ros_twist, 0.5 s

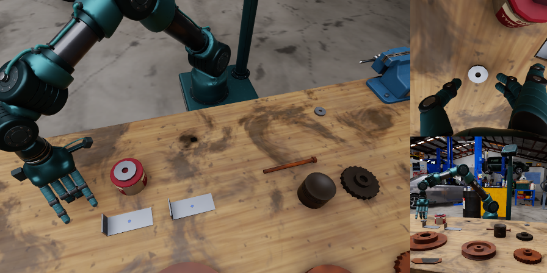R 421 -495 947, 0 0 -100, 94 35 0, 68, tips 0 -44 142, 35 98 133, 12 43 144, -12 42 144, -35 103 129. Camera 775 -200 1544, -57 14 -81, 24 97 0

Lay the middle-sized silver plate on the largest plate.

twist: {linear: {x: 0.000, y: -0.004, z: -0.015}, angular: {x: 0.00, y: 0.00, z: 0.00}}
gripper: {position: 0.068}
thumb: {thumb_x: 0.000, thumb_y: 0.000, thumb_z: 0.000}
index: {index_x: 0.000, index_y: 0.000, index_z: 0.000}
middle: {middle_x: 0.000, middle_y: -0.002, middle_z: -0.002}
ring: {ring_x: 0.000, ring_y: -0.002, ring_z: -0.002}
little: {little_x: 0.000, little_y: 0.000, little_z: 0.000}
